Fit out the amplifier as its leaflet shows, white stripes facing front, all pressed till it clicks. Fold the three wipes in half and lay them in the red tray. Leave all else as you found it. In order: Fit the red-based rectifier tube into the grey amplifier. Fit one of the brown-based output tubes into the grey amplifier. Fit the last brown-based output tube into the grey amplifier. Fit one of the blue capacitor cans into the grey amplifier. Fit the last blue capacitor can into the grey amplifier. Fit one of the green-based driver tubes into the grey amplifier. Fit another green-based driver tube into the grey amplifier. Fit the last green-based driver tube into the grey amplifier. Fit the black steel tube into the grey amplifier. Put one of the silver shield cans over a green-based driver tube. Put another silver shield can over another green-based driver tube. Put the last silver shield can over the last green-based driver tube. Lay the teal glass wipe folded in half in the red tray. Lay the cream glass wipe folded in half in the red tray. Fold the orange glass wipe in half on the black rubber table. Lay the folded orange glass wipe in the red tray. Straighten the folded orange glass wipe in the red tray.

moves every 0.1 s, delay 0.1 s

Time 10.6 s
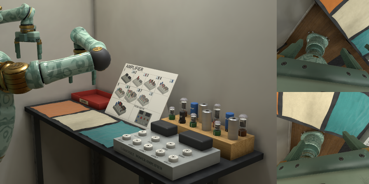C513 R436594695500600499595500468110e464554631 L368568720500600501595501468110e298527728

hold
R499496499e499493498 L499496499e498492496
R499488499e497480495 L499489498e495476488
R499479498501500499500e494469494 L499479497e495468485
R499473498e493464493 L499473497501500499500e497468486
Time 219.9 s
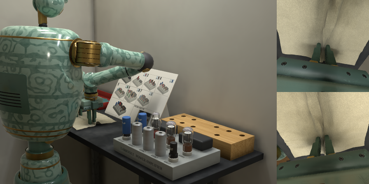C513 R442650716500600500580500560013e508568702 L421651748500600500420500440011e368556779

L500501500500500500497
R501502500500500500497
L500501500500500500497
R501502500500500499497
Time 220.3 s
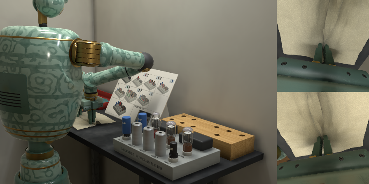C513 R442650716499600500580501560006e509569702 L421651748500600500420500441002e368556779

hold
hold
R501502500
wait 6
R501498500 L500497500
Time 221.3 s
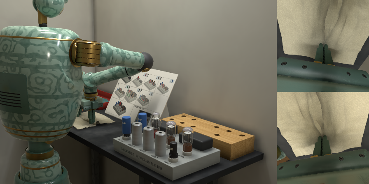C513 R442650716500600500580500560002e508568703 L421651748500600500420500441002e368556779

R501494500 L499493500
R501489500 L499488501
R500484499 L499485500
R500480499 L500480500
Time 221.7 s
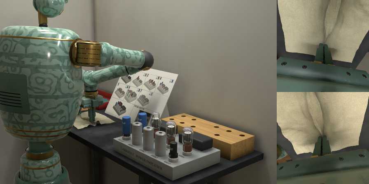C513 R443646716500600500580500560002e509565703 L421647748500600500420500441002e367553780

R500476500500500500500 L500476501
R501472502 L500472502
R501469503 L500469504
R501468505 L500468506
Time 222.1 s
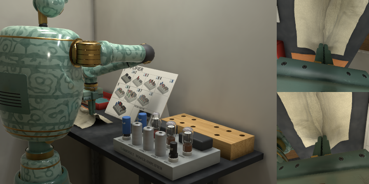C513 R443635717500600500580500560002e510556703 L421635749500600500420500440002e365545780

R501467507 L501467507500499500500
R502467508 L501468508
R502468509500499500500 L502469509
R503471512 L502472512
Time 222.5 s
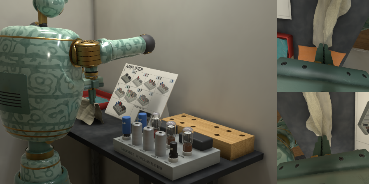C513 R444621720500600501580500560002e510545703 L421622752501600500420500440002e361536780

R503475517e500485498 L502475516
R503480522 L502479521500499501500
R503482526499499500500 L503482526
R503484528 L503484528501499500500
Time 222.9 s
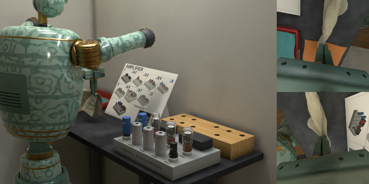C513 R445613728500600500579500561002e510540702 L422614759500600499421499439002e358532780

R503485529500499500500 L503486528
R504487530 L503487530
R504489530 L503489531500499500500
R503493530 L503492531
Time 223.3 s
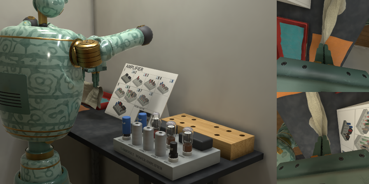C513 R446607742500600500579500562002e507537705 L423608773500600500421500438002e354531780

R503495531501499500500 L502494531
R503498532 L502497532
R503499533 L502499533501499500500e500505501
R503500533500499499500 L501500533e502503500
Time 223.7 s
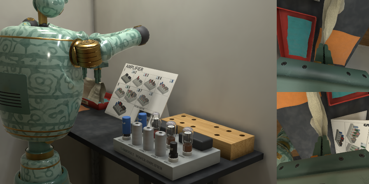C513 R448606755499600500578501563002e502538710 L424606787500600499422499438002e354533781

R503500533 L501500534501499499500
R501501532501499499500 L500500533
R500501533502500498500 L499500533502499498500
R499500534503500497500 L498499534503499497500
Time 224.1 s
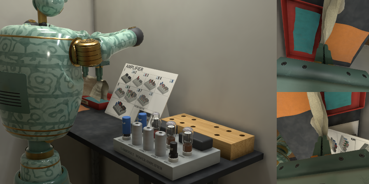C513 R448606770501600500577499564002e494540716 L424607800501600500423501437002e355536781

R497500533503500497500 L497499534503500497500
R496500533503500497500 L496499534503500497500
R497500533503500496500 L497499534504500497500
R499500533503500496500 L499500533504500497500
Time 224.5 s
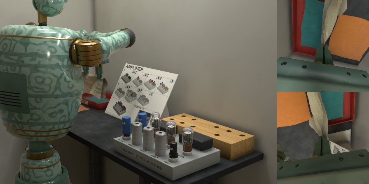C513 R446606784505600504577494564002e484543722 L422606815505600504423506437002e355540782

R502501532504500496500 L502500532504500496500
R507502531506500493500 L507501531506500493500
R513503531509500489500 L513502531508500490500
R517503530510500488500 L517502530510499489500e505509501
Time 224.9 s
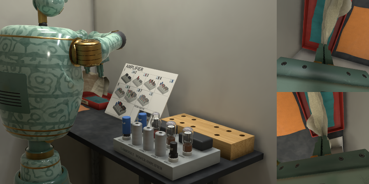C513 R448607795511599509576485563002e475545726 L424607826512599509423515438002e356543782

R520503530510500488500 L520502529510499488500e506508500
R522503529510500487500 L521503528510500488500
R521503527510500487500 L520503527510500488500
R517507521508500490500 L517506521508500491500
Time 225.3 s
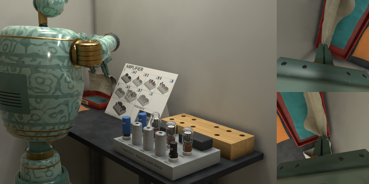C513 R456608808527594522572465560002e467548728 L432609839527594522428535441002e359548782

R513511516506500493500 L513510516506500493500
R510513511504500495500 L510512510504499495500
R506514507503500497500 L506512507503499497500
R504510504 L504510503
